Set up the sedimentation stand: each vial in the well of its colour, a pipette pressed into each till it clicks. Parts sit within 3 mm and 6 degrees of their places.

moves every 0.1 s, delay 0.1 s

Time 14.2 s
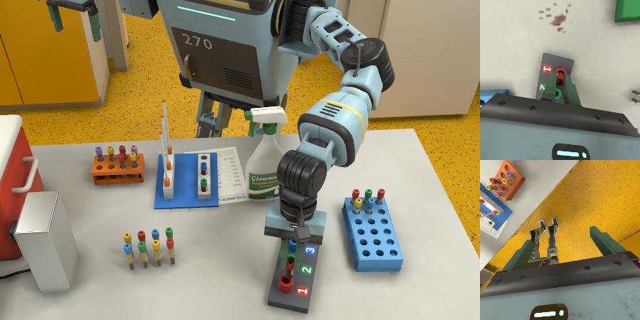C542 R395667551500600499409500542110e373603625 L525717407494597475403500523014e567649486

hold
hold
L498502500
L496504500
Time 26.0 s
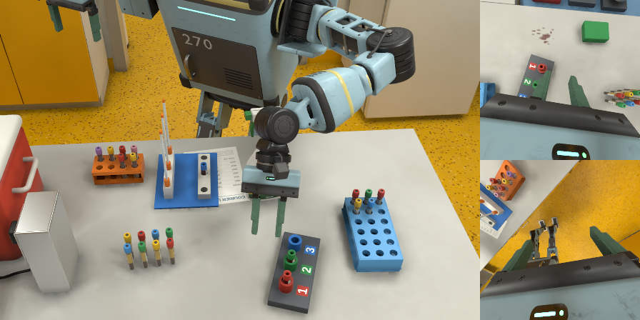C542 R395667551500600499409500542110e373603625 L511700417492583444401500513035e580645492

L465474526502497500500
L467480532502496500500
L469486537503496500500e479482499
L472492541503496500500
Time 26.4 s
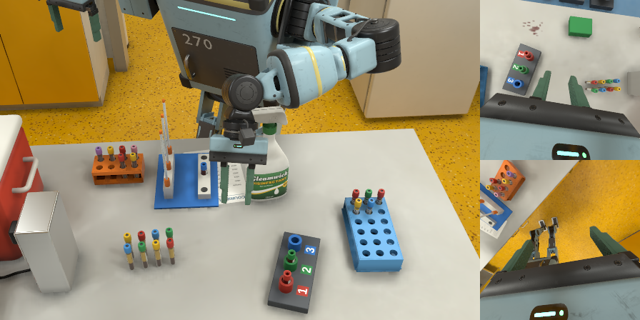C542 R395667551500600499409500542110e373603625 L496690429495584446400499508035e571639490

L474496544503496500500
L477501546503495499500
L478505546502495500500
L480510547503496500500
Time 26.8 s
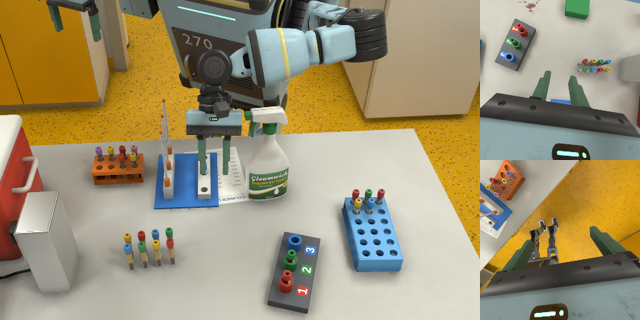C542 R395667551500600499409500542110e373603625 L485689448499586450400500501035e562633490

L482513547503496500500e479495499
L485517546503496500500e478496499
L488522546503497500500e477498499
L491526544502497500500
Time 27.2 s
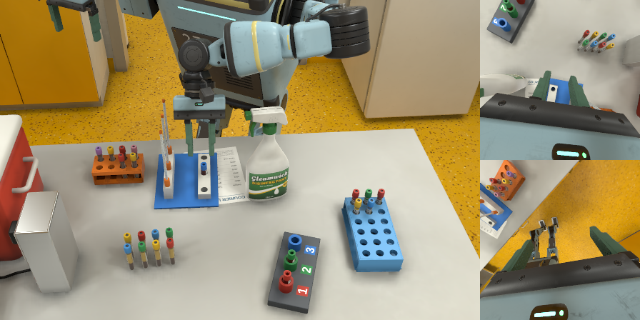C542 R395667551500600499409500542110e373603625 L477695469502588453400500495035e553631489

L493529541502497500500
L496535537502497500500
L499539533502498500500
L502539525502499500500
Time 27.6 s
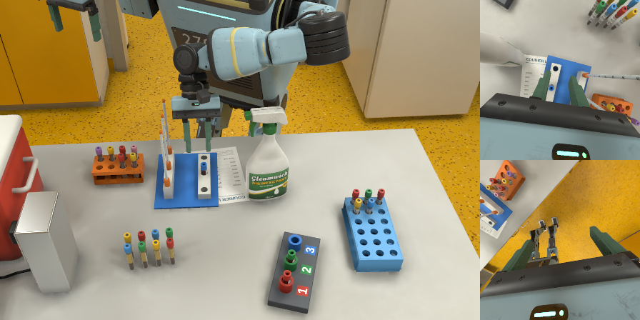C542 R395667551500600499409500542110e373603625 L475709486504589455400500491035e543633488

L504535517501499500500
L504523509e493511497
L503511504e498503499
L501504500
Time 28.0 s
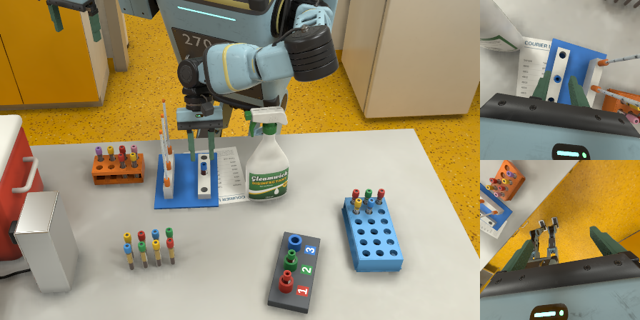C542 R395667551500600499409500542110e373603625 L476722492505590456401500490035e537641486

L500502500
hold
hold
hold
L501509500
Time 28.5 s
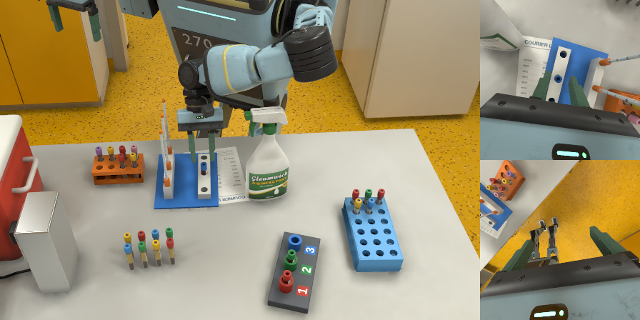C542 R395667551500600499409500542110e373603625 L476723493505590456401500490035e536641485

L501518500
L500519500
L500514500500501500464
L501508501
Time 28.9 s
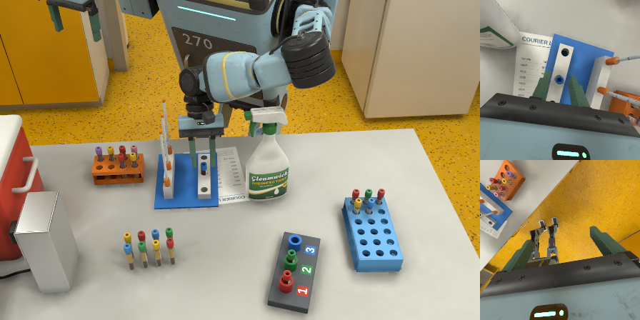C542 R395667551500600499409500542110e373603625 L476728492505590456401500489035e535645485

L500503500
L500501500
hold
hold
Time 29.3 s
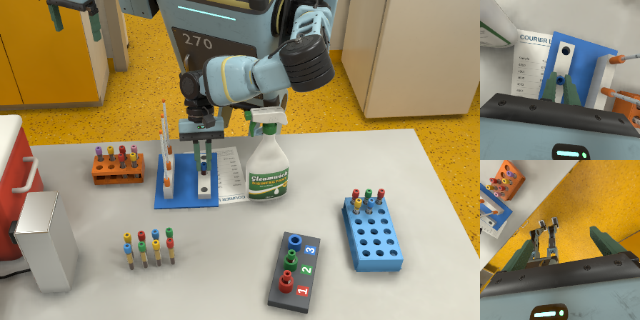C542 R395667551500600499409500542110e373603625 L476730493505590456400500490014e535646484

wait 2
L500494500
L500486500
L500475499
L499468497
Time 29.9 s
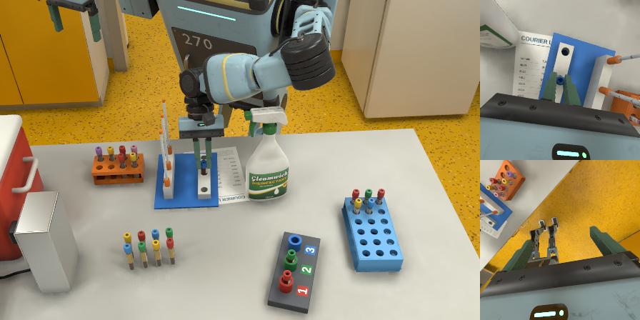C542 R395667551500600499409500542110e373603625 L476728493504590456400500490014e536644485

L496464485e513478505
L494464471500501500500e516480505
L496467459500503500500e522485504
L501472453500504500500
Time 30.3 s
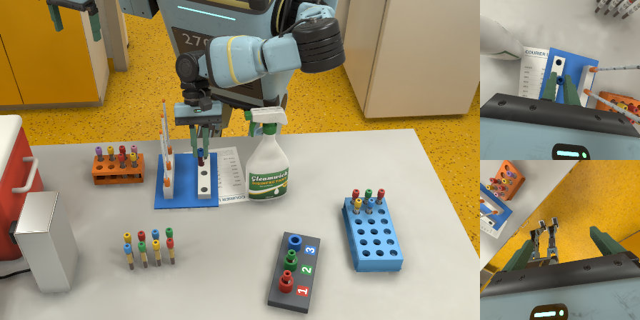C542 R395667551500600499409500542110e373603625 L475713486504590456400500491014e541636487

L506475450500504500500
L510480449500505500500
L513481449499505500500
L516484449499505500500
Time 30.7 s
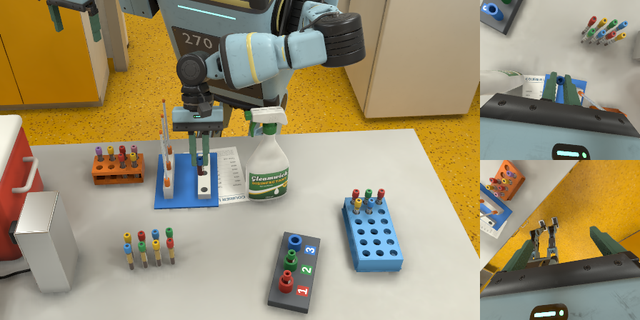C542 R395667551500600499409500542110e373603625 L477702465501590457400500498014e552634488

L519487449500506500500
L522490450500506500500
L527494452499506500500
L531498456499506500500e520507502
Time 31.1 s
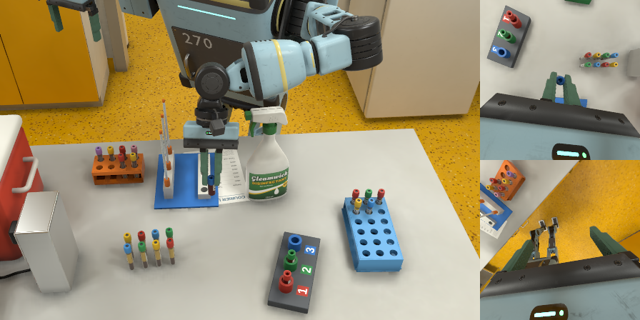C542 R395667551500600499409500542110e373603625 L486695443497590457400500506014e561637488

L536503462500506500500e522508503
L541509468500505500500e526512504
L546516479499505500500e533515507
L548524492500504500500e538516511
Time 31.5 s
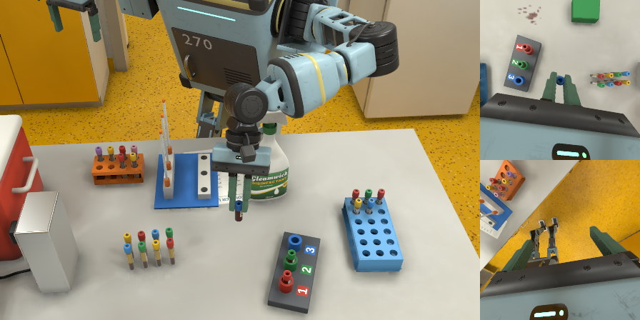C542 R395667551500600499409500542110e373603625 L502696426493590457401500514014e571641490

L546529505500503500500
L542530514500502500500
L536529519
L529524520
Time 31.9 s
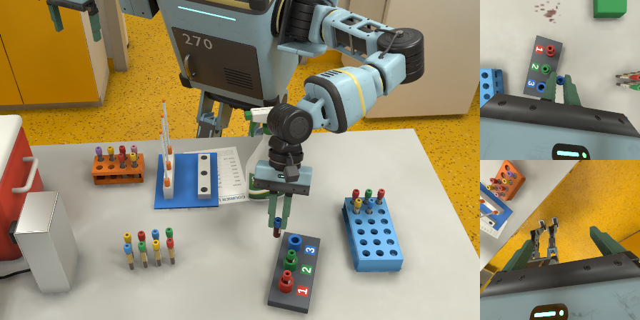C542 R395667551500600499409500542110e373603625 L522708427491590457402500519014e588648496

L518516514500501500500
L508508507
L503503502
hold
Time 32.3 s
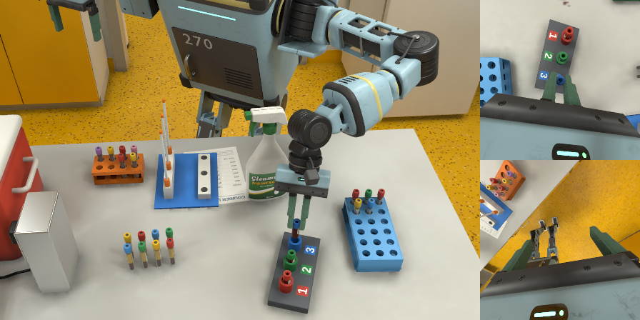C542 R395667551500600499409500542110e373603625 L530716433491590457402500520014e597653501

hold
L500500501
hold
hold
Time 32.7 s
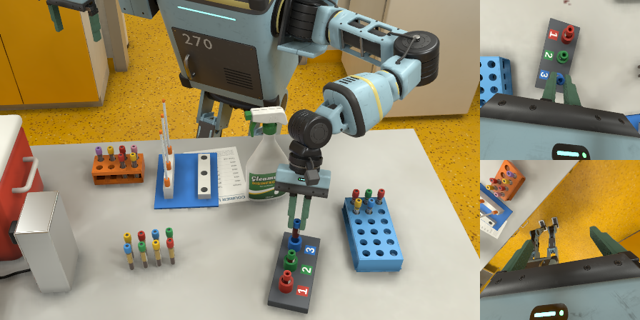C542 R395667551500600499409500542110e373603625 L531716433491590457402500520014e597653501

hold
L501505501
L501510502
L501514502
L500515501
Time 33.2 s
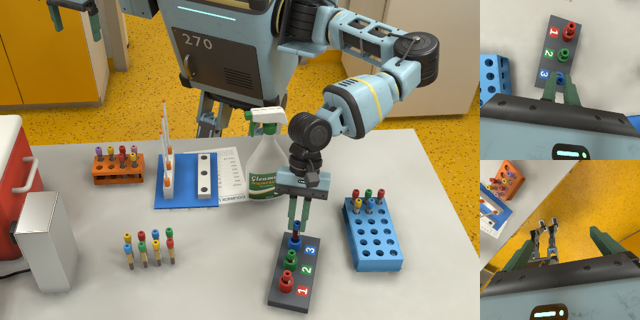C542 R395667551500600499409500542110e373603625 L531719433491590457402500520014e597654501

L500517500
L500517501501500500521
L500511501
L500505501
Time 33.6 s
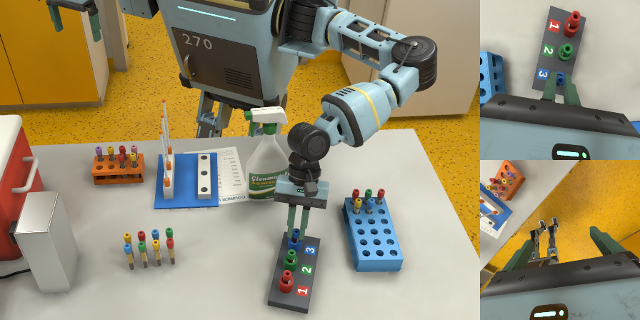C542 R395667551500600499409500542110e373603625 L531726433491590457402500520021e597656501

hold
hold
hold
hold
